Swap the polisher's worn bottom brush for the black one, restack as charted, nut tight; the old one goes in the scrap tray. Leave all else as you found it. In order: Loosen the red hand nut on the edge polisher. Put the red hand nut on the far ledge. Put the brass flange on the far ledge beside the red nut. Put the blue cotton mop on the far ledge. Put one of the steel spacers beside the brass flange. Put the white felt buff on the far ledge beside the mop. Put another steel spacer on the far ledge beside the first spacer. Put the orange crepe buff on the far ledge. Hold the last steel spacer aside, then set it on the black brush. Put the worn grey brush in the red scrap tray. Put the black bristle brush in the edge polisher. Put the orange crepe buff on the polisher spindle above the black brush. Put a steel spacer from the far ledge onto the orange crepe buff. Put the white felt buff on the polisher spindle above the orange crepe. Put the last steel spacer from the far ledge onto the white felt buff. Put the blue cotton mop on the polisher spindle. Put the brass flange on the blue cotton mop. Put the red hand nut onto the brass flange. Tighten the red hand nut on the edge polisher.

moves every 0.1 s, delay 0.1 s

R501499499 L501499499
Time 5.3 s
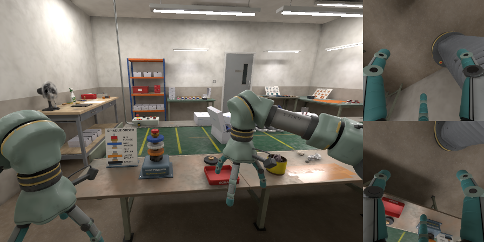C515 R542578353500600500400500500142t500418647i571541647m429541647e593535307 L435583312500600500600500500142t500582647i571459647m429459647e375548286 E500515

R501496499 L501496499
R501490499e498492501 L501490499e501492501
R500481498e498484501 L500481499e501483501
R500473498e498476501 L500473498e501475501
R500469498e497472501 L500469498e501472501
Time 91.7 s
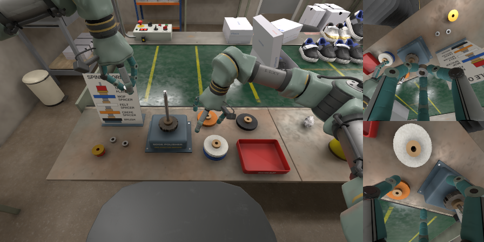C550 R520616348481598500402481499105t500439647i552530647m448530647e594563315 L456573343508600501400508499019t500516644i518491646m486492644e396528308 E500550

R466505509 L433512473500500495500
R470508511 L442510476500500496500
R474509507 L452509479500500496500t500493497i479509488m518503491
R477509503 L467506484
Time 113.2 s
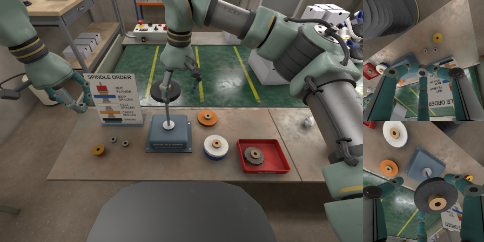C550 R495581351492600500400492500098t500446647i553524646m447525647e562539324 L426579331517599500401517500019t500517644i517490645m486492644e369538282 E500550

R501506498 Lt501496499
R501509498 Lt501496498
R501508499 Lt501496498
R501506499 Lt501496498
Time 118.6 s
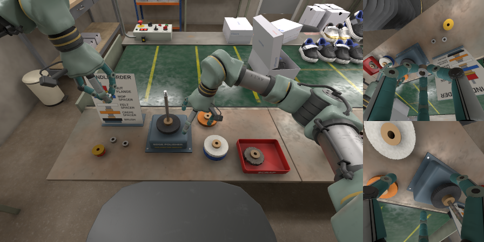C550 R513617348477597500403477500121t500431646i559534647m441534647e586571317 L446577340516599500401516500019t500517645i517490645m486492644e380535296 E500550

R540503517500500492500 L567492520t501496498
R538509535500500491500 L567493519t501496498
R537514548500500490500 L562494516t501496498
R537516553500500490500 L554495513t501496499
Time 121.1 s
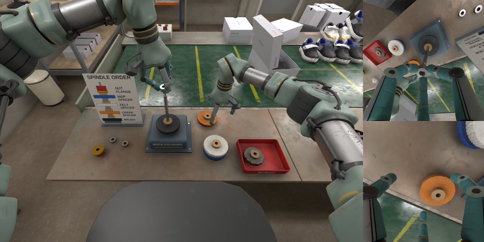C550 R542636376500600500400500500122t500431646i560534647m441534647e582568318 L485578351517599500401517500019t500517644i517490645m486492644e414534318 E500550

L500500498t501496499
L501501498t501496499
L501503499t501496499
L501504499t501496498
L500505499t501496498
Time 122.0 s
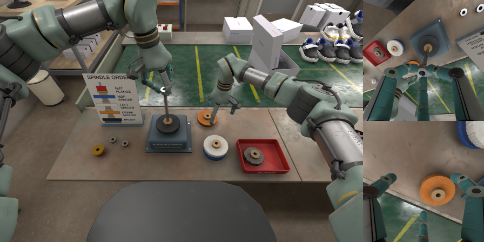C550 R542636376500600500400500500122t500431646i560534647m441534647e582568318 L485581351517599500401517500019t500517645i517490645m486492644e414536318 E500550

Lt501496498
Lt501496498
L500500499t501496499
L500504499t501496499
L500508499t501496499
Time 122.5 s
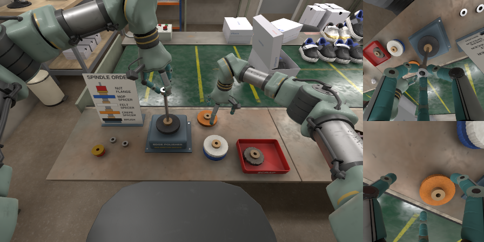C550 R542636376500600500400500500122t500431646i560534647m441534647e582568319 L485581351517599500401517500019t500517644i517490645m486492644e414536318 E500550

L500509499t501496498i478510486
L500507499t501496498
L500505499t501496498
L500503498t501495498i477509487
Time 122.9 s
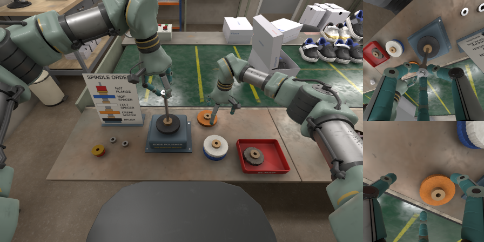C550 R542636376500600500400500500122t500431646i560534647m441534647e582568318 L485585351517599500401517500019t500517645i517491645m486492644e414538319 E500550

Lt501495498
Lt501495498
L500499499t501495498
Lt501495498
Lt501495498
R500499498 L500500499t501495498
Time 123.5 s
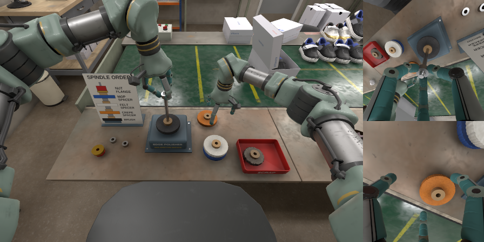C550 R542636376500600500400500500122t500431646i560534647m441534647e582568319 L485586351517599500401517500019t500517645i517491645m486492644e413539319 E500550

R499504498 L499505498500500499500t501495498i477508487
R499509499 L499511498500500496500t501495498
R498516499 L498519499500500492500t501495498
R498518499 L497525499500500487500t501495498
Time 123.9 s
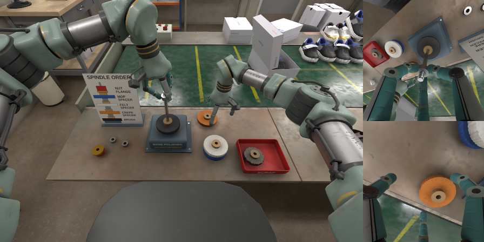C550 R542638376500600500400500500122t500431646i560534647m441534647e582569319 L485588351519598500402519500019t500517645i517491645m486492644e412541319 E500550

R498516499 L496528499500500484500t501495498
R498512499 L496529499500500483500t501496498e475540488
R499506499 L496528499500500485500t501496499e478537487
L496528499500500487500t501497499
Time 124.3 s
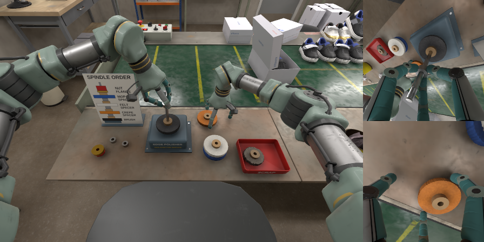C550 R541644377500600500400500500122t500431646i560534647m441534647e580573318 L484598352537593500407537500019t500516644i517489645m486490644e405553316 E500550

L497531499500500491500t501497499
L498534499t501497499
L499534499t501497499m518505490
L499529499t501497499
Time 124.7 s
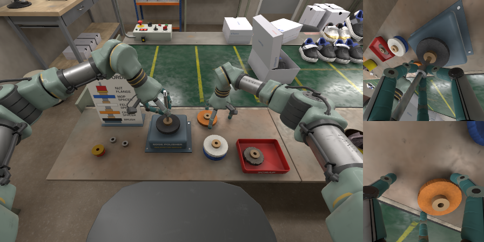C550 R541645377500600500400500500122t500431646i560534647m441534647e580573318 L484608352546589500411546500020t500515644i517489645m486489645e400564312 E500550

L499522499t501497499
L499515499t501497499
L499509499t501497499
L499505499t501498499m519506490
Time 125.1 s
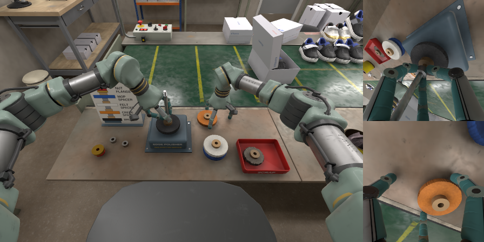C550 R541645377500600500400500500122t500431646i560534647m441534647e580573318 L484615352546589500411546500020t500515644i517488645m486489644e399569311 E500550

Lt501498499
Lt501498499
Lt501497499
Lt501497499
Lt501497499
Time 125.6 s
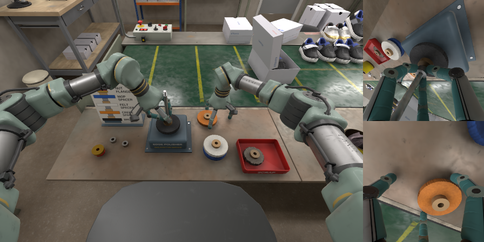C550 R541645377500600500400500500122t500431646i560534647m441534647e580573318 L484616352546589500411546500020t500516644i517488645m486489644e399570311 E500550

R498498499 Lt501497499
Lt501497499
Lt501497500
Lt501497500
Lt501497499
Lt501497499
Rt500502500i499500500m501499500 Lt501498499i478510487m517507490
Rt500511500i492495500m508495500 Lt501499500i489505495m509503496
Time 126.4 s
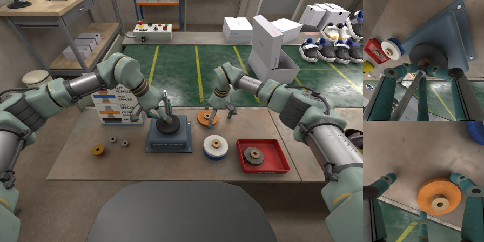C550 R541644377500600500400500500122t500431646i560534647m441534647e579573318 L484616352546589500411546500020t500515644i517488645m486489644e399570311 E500550

Rt500513500i490494500m511494500 L499501499500500501500t500500501i500500501m500500501
Ri490494500m511494500 L499500499t500502500i501499500m499499500
Rt500505500i500501500m500501500 Lt500504501i502499500m498498500
Rt500503500i500502500m499502500 L500498499500500500500t500506500i502499499m497498499
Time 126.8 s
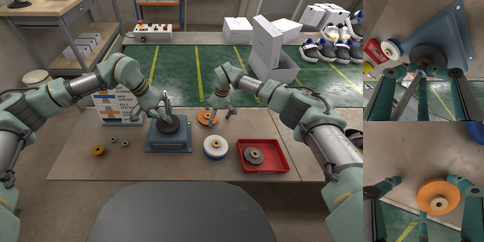C550 R541644377500600500400500500104t500443646i554530646m447530646e579573318 L484616352545589500411545500022t500515644i519487647m484488645e400570311 E500550

Rt500498500i498500500m502500500 L500497499t500512502i506498499m493497500
Rt500495501i492496501m508496501 L500492499t500516503i507498500m492497501
Rt500499501i487493501m513493501 L500485498t500515504i505499501
Rt500503500i485492500m515492500 L493479499t500505501m496499501
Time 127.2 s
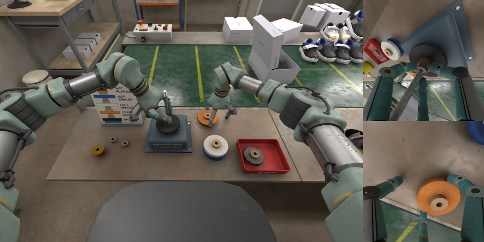C550 R541644377500600500400500500105t500442647i554530646m446530646e579573318 L484616351545589500411545500037t500525645i524485646m479486645e400569311 E500550

R500499498t500505500 L482479499
R500494498 L469484496500500501500t500498500m498500501
R500486498 L459489493500500504500
R499469497 L451496486500500509500
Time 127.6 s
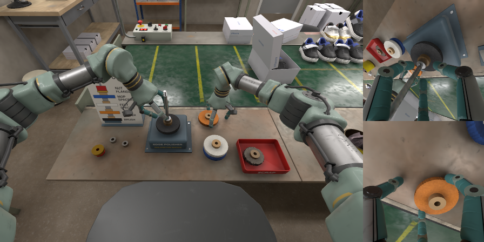C550 R541644376500600500400500500098t500446647i553525647m447525647e579573318 L478609351545589500411545500044t500531646i526485647m475485646e395565309 E500550

R498452495 L445501479500500515500
R494438489 L443510475500500520500
R490432480 L444522477500500523500
R485432471e512468499 L449533483499500523500
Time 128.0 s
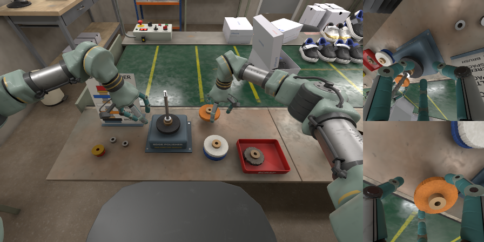C550 R540630375500600500400500500098t500446647i553525646m447525647e583565319 L460610345531595501405531500044t500530647i526485647m474485647e386560302 E500550

R482435465e509470499 L457539488499500521500
R480437462e507468499 L468538492499500517500
R480437461 L477536494500500512500
R479437460 L485535495500500507500
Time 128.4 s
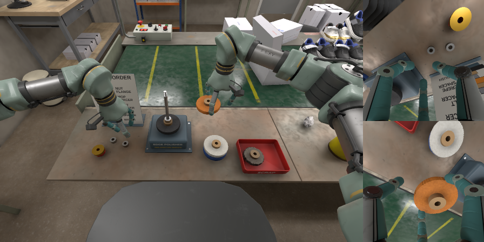C550 R534608365500600500400500500098t500446647i553525646m447525647e588554319 L443623341507600500400507500044t500530647i526485647m474485647e382559300 E500550

R479436460 L491535496
R474438463 L495532497
R468443468 L498525498
R456455480 L500515499
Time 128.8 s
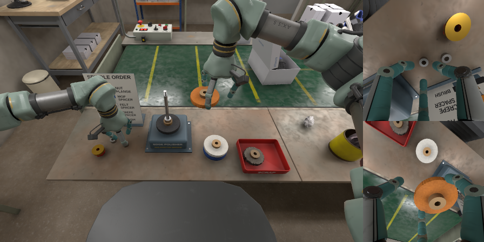C550 R526585351500600501400500500098t500446647i553525646m447525646e587540318 L438635340500600499400500500044t500530647i526485647m474485647e382564299 E500550

R443469494
R438482505 L500501500
R441491510
R454498510
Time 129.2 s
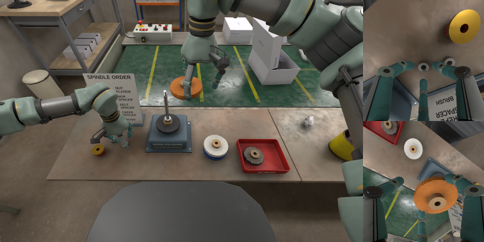C550 R508573348500600500400500500098t500446647i553525646m447525646e571530321 L438640340500600500400500500044t500530647i526485647m474485647e383567299 E500550

R468505507
R483511504
R493513501
R498510500
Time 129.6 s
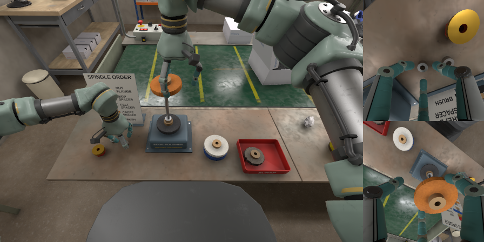C550 R495574351501600499400501500098t500446647i553525646m447525646e558530323 L438640340501600500400501500044t500530647i526485647m474485647e383567299 E500550

R500505499
hold
hold
hold
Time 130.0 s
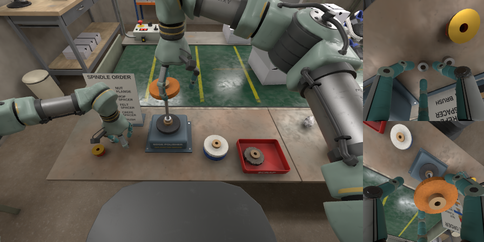C550 R494577351500600500400500500098t500446647i553525646m447525646e557532323 L438640340501600500400501500044t500530647i526485647m474485647e383567298 E500550

hold
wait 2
R503499499 L502498499
hold
hold
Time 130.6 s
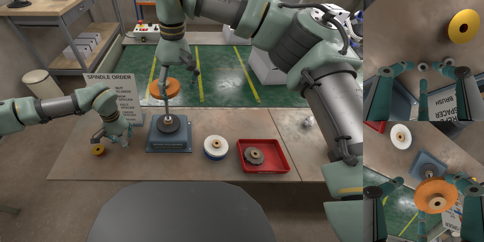C550 R494577351500600500400500500098t500446647i553525646m447525646e557532323 L438640340501600500400501500044t500530647i526485647m474485647e383567298 E500550

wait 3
L501499499
hold
R501499498500500502500
R502500498500500504500
R502500498500500506500
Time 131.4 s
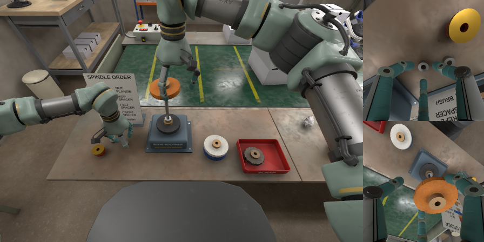C550 R494577351499600500400499500098t500446647i553525646m447525646e558533323 L439640340501600500400501500044t500530647i526485647m474485647e383567299 E500550

R502500499500500506500
R502502499500500505500
R501504498 L501498499
R501505498
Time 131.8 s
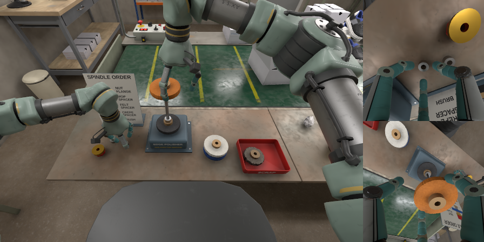C550 R494578351493600500400493500098t500446647i553525646m447525646e561536324 L439640340501600500400501500044t500530647i526485647m474485647e383567299 E500550

R501505498
R501504499
hold
hold
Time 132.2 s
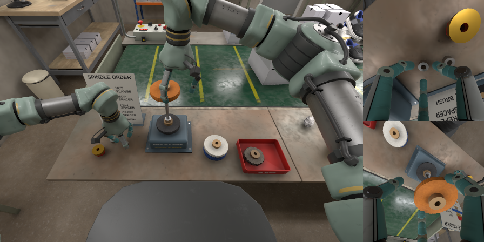C550 R494580351492600500400492500098t500446647i553525646m447525646e562538324 L439640340501600500400501500044t500530647i526485647m474485647e383567299 E500550

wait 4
R501503498
R502508498
R502510499
R502508499
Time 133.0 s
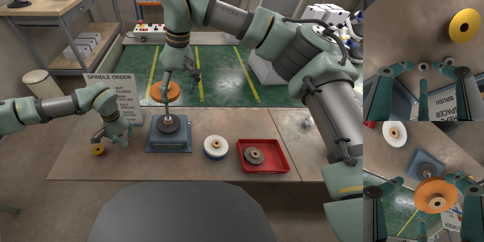C550 R494582351492600500400492500098t500446647i553525646m447525646e562539324 L439640340501600500400501500044t500530647i526485647m474485647e383567299 E500550

R501505499
R501503498
R501501498
hold
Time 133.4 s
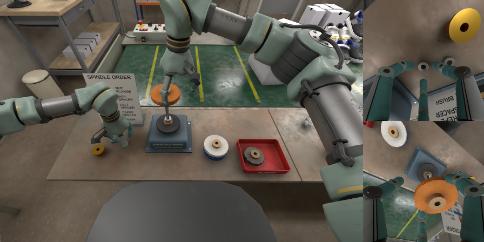C550 R494585351492600500400492500098t500446647i553525646m447525646e562541324 L439640340501600500400501500044t500530647i526485647m474485647e383567299 E500550

R501499499
hold
hold
hold
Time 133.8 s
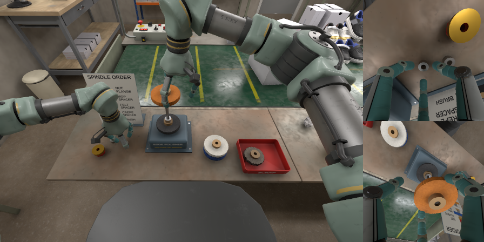C550 R494585351492600500400492500098t500446647i553525646m447525646e562541324 L439640340501600500400501500044t500530647i526485647m474485647e383567299 E500550

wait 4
R501506499500500502500 L501505499
R502514499500500503500e504521501 L501511499
R503522499500500506500e510531501 L501514499500500501500
R503526499500500509500e515536499 L501512499
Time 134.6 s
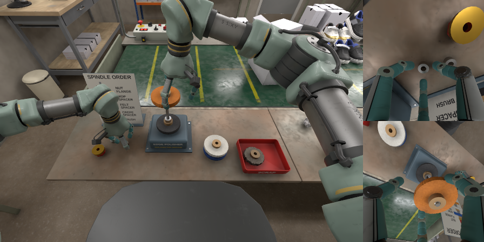C550 R494588351490600500400490500098t500446647i553525646m447525646e563544325 L439642340501600500400501500044t500530647i526485647m474485647e383568299 E500550

R502528499500500511500 L501507499
R503530498500500511500
R502532498500500508500
R502535499500500506500
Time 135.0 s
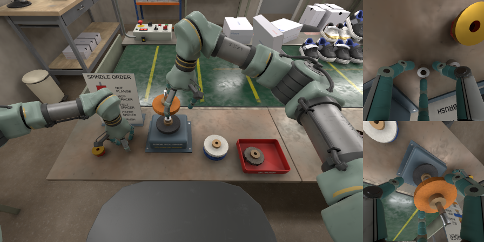C550 R494598351478598499402478499098t500446647i553525646m447525646e569556324 L439645340500600500400500500044t500530647i526485647m474485647e384570299 E500550

R501536499
R502533499
R501524499
R501516499
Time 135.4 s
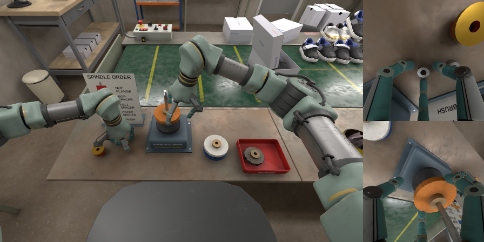C550 R494611351475597499403475499098t500446647i553525646m447525646e571567322 L439645340500600500400500500044t500530647i526485647m474485647e384570299 E500550

R501508499
hold
hold
hold
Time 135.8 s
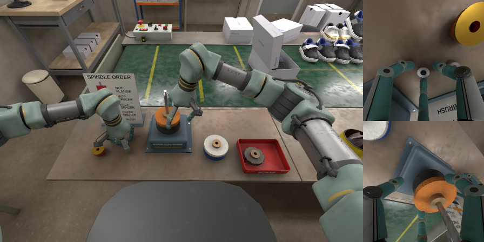C550 R494614351475597499403475499098t500446647i553525646m447525646e571570321 L439645340500600500400500500044t500530647i526485647m474485647e384570299 E500550

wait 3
Ri487497500m513496500 Lt500494500i496503500m504503500
Rt500496500i493500501m507500501 Lt500487500i490506500m510506500
Rt500489500i502505501m498505501 Lt500487500i490506500m511506500
Rt500485499i508508500m492509500 Lt500488500i489506500m511506500
Ri508509499m492509499 Lt500494500i495503500m505503500
